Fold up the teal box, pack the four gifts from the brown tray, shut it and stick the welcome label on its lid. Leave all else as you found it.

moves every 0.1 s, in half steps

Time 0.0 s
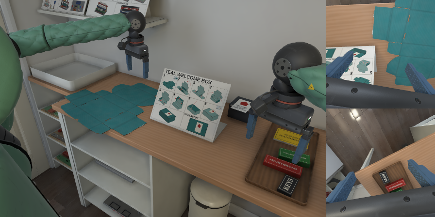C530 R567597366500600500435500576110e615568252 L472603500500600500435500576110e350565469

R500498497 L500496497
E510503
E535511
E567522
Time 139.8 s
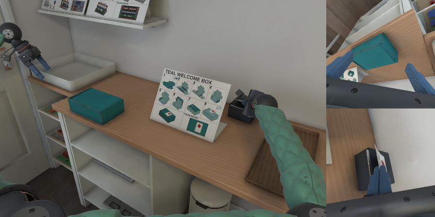C530 R595633494499543590532415541000e574613319 L361611519546589506484502599110e229603460

R515410487e499474508
R513438488
hold
hold
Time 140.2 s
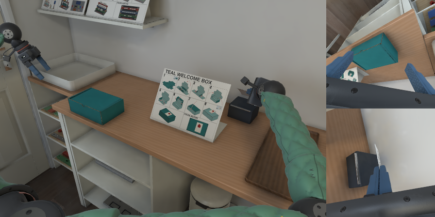C530 R597621492499544590532415542000e574609319 L361611519546589506484502599110e229603460

hold
hold
hold
R499494496
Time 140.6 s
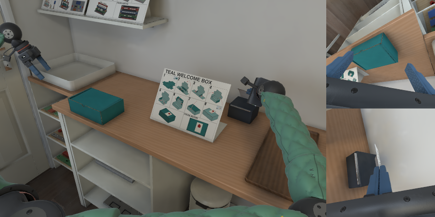C530 R597621493499544590532415542000e574609319 L361611519546589506484502599110e229603460

R499492496
R499494496
hold
hold
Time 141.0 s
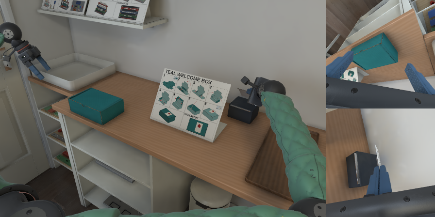C530 R597620492499544590532415542000e574609319 L361611519546589506484502599110e229603460

R509496451
R518496405
R522494378
R512496377
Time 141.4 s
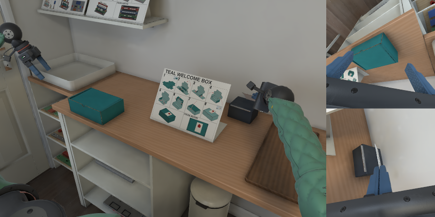C530 R599620477499543590532415541000e574610304 L361611519546589506484502599110e229603460

R497496384500498500500
R481498385e485500397
R460498390
R445496397498498501500
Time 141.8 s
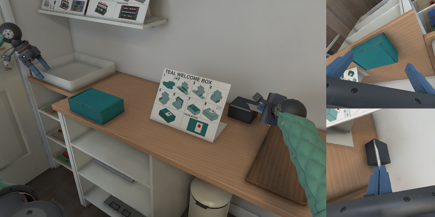C530 R595620454498543590532415541000e570611282 L361611519546589506484502599110e229603460

R433498400
R428498404
R420498410500498500500
R412498423
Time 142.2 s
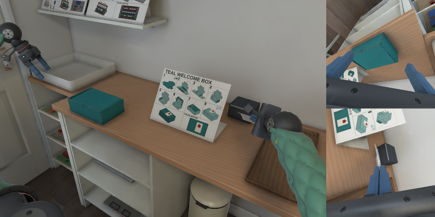C530 R581620435498544590532415542000e564612262 L361611519546589506484502599110e230603460

R399498449
R389498479
R388498516
R390500540500498500500
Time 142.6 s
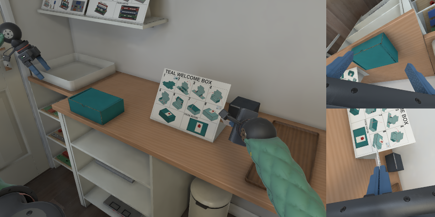C530 R559620431498544590532415542000e561612256 L361611519546589506484502599110e230603460

R397498555e527496574
R396496558500498500500e530494582
R397494559500498500500e531492594
R399496558e528494600
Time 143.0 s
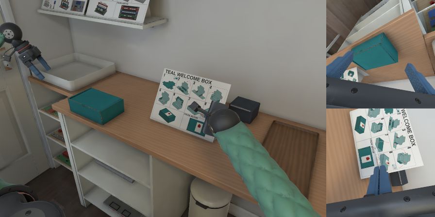C530 R539620443497544590531415543000e567611271 L361612519546589506484502599110e230603460

R397496559501498502500
R401498557
R399498558500498500500
R400498560e514496625
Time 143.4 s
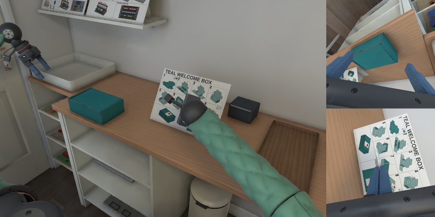C530 R519620456496544590531415543000e572610292 L361611519546589506484502599110e230603460

R399498561
R399496558
R398496557
R399496558e489502639
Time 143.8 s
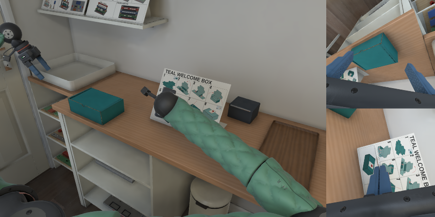C530 R498620469495544590531415543000e574610318 L361612519546589506484502599110e230603460

R401498557e484500635
R401496554500498500500e476502634 L506500498501502502460
R400496553e471502630 L535514511503516510460e541482547
R399496551e463500630 L569532524505532521460e577472583
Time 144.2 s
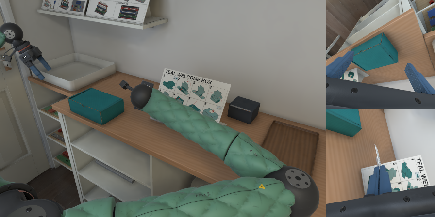C530 R478619482495544590530415543000e570610345 L363613520544590505488501599099e232602463

R398500550e456502630 L591542533507540527460
R397494545e453496623 L589540534507542527460
R393494540e448498619 L584540531509542526460
R388490539503498500500e439500621 L587540531509542526478
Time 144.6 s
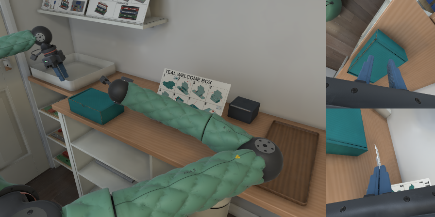C530 R456620493494544590531415544000e561608371 L381622527527596499518496598022e252596481

R392494539e433502612 L585538532509540526500
R393496543 L589538532509542526500
R395506549 L589548532508542529500e629490570
R404504555 L582534532508538524500e621480558
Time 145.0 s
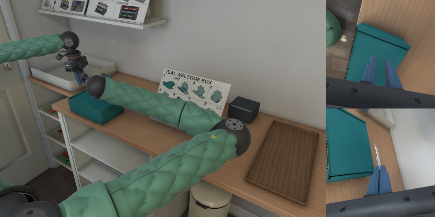C530 R434620503494544590530415543000e547608393 L399631534508600499546497589018e275591494

R414530548500498500500 L553522516506526515500
R427550538 L520508503
R456536522
hold
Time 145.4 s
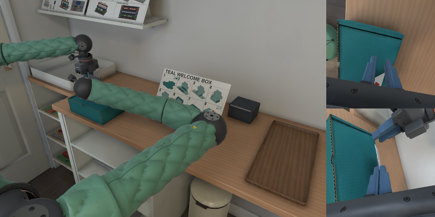C530 R420628512493544590530415544000e536612407 L406635537501600501557499582018e284589498

R502498496
hold
hold
hold
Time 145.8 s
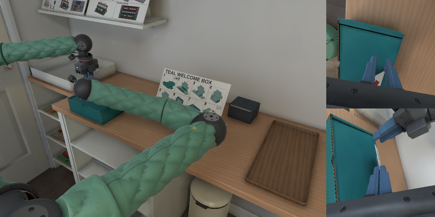C530 R420628512493544590530415544000e536613407 L406635537501600501556498583018e285589498

R499498498 L497498500
hold
hold
hold
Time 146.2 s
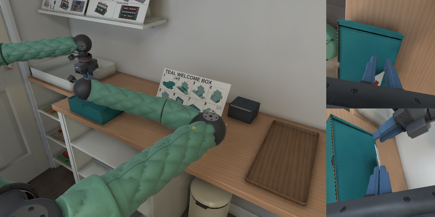C530 R420628513493544590530415544000e536613407 L405635537502600501556498583018e284589498

R496518488
R489538478
R488550477
R490546480e492534503
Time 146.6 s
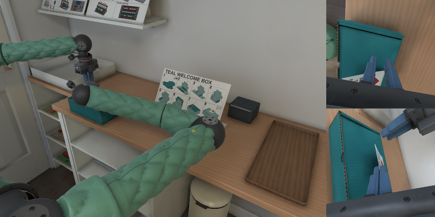C530 R418634510493544590530415544000e536618407 L405635537502600501556498583018e284589498

R493538487
R496530491
R498522494
R500510497
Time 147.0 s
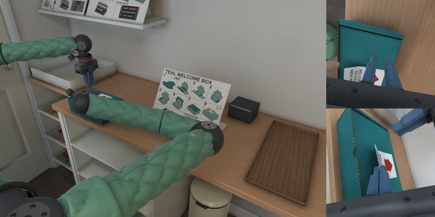C530 R417642508493544590530415544000e535622407 L405635537502600501556498583018e284589498

hold
hold
hold
hold
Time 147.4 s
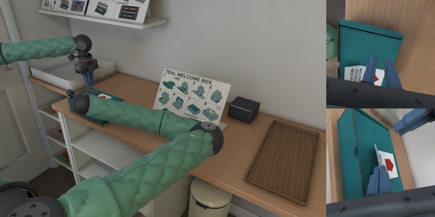C530 R417642508493544590530415544000e535623407 L405635537502600501556498583018e284589498

hold
R502496496 L500496497
hold
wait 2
L537506473
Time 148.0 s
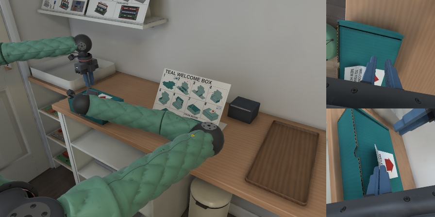C530 R417642508493544590530415544000e535622407 L405635537502600501556498583018e284589498

L572518450
R503498498 L590528440e574502528
L578532448
R500496497 L549532465500500500500
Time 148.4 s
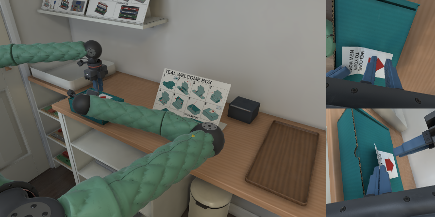C530 R418642508493544590530415544000e536623407 L420640527501600501556498583018e295588502

L523532481
L505522494
L500514497
R500494497 L500510497
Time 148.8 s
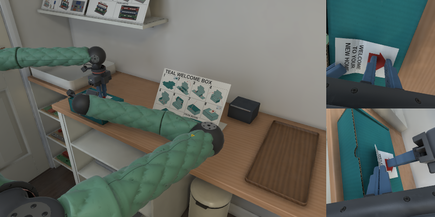C530 R417642508493544590530415544000e535622407 L423646525501600501556498583018e298591503

R502492499500500500513 L500508497
hold
hold
R502496499
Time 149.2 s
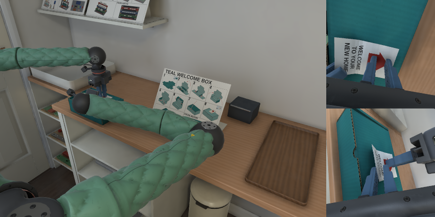C530 R417642508493544590530415544013e535622407 L423646525501600501556498583018e298591503

hold
R500490493
R497486490
R489482478
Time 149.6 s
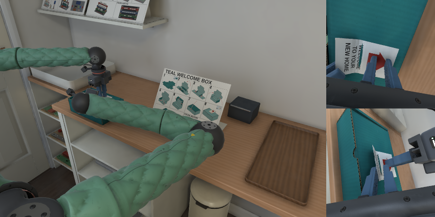C530 R417641508493544590530415544013e535621407 L423646525501600502556498583018e298591503

R482480461 L500504497
R492476434 L499490496
R511472413500500500540e529488472 L495476486
R534462404500500500540e546480454 L473474453e477492492
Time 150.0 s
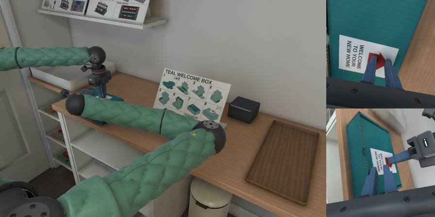C530 R416637496493544590530415544013e537620405 L423645524501600501556499583018e298591503

R548454409497502500540e550468446 L455484424e454494484
R559448421473516497540 L458500434e462506488
R570446432449530495540 L476512463
R574446442435536492540 L493516490
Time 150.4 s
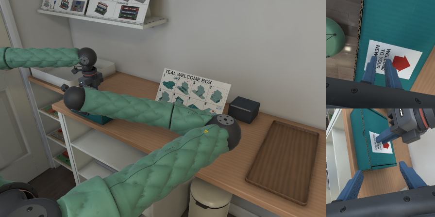C530 R427627480502558581534423554086e544606398 L415644513502600502556498583018e289590500

R575448441431538493524 L499518498
R578442437430540492500 L503514498
R570444437434536494500 L501508494
R544462458458524496500 L501508494
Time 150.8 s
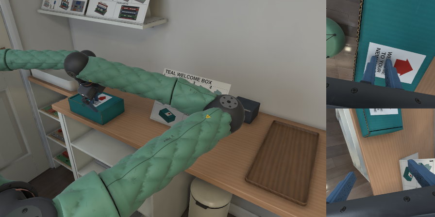C530 R441617468521587544548452573110e543590396 L415646513501600502556498583019e289591500

R520482483482510498500
R505496496
hold
L499502496
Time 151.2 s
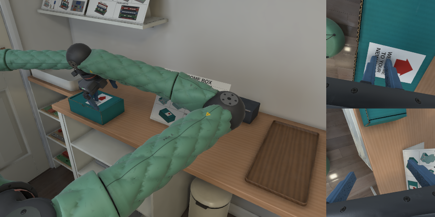C530 R443615466523591536551457575110e543588396 L415646513501600502556498583018e289591500

L490468497
L476430500498500501540
L449414505500500500540e464478481
L426422507500500500540e443482472
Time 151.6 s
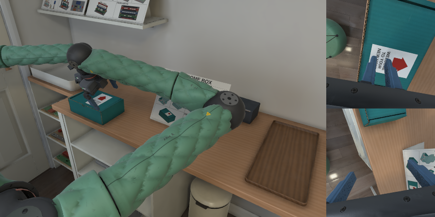C530 R443615466523591535551458575110e543588396 L410636514501600501556498583018e284588498

L409438511500500500540e435494468
L406448514498500501540e435504468
L403452516498500501540e433508465
L406454514500500500540e437510464
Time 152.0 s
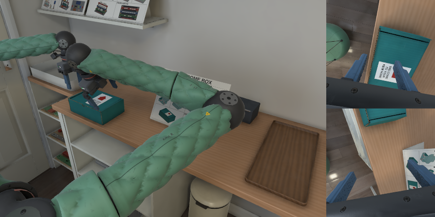C530 R443615466523590536551457575110e543588396 L391625518501600501556499583064e268588490

L403450513501500502540e435510461
L407452511501500502525e444510464
L405450512e446510463
L411456513
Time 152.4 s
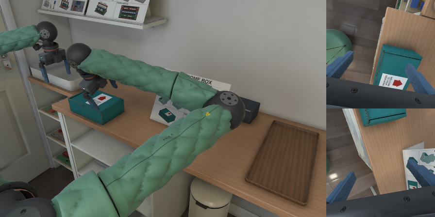C530 R443615466523590536551457575110e543588396 L371616521501600501556498583110e254589481

L441468508
hold
L500496497
L503498498
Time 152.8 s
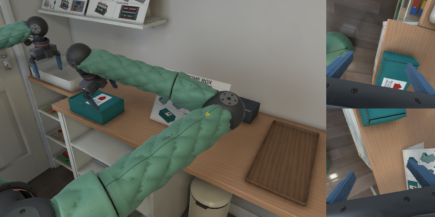C530 R443615466523591535551457575110e543589396 L364612523501600501556498583110e250590478

hold
hold
hold
L502496496
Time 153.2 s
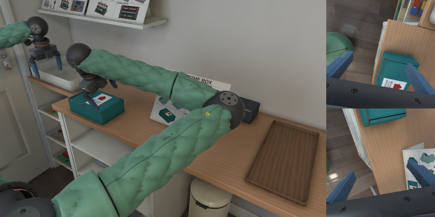C530 R443615466523590536551457575110e543588396 L364613523501600501556498583110e250591478

L504496495
hold
hold
hold
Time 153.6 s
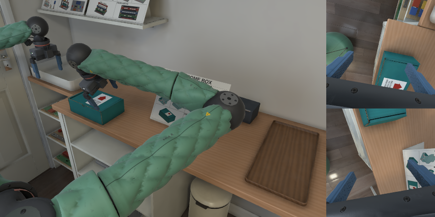C530 R443615466523591536551457575110e543588396 L364613523501600501556498583110e250590478

hold
L500496497
hold
hold
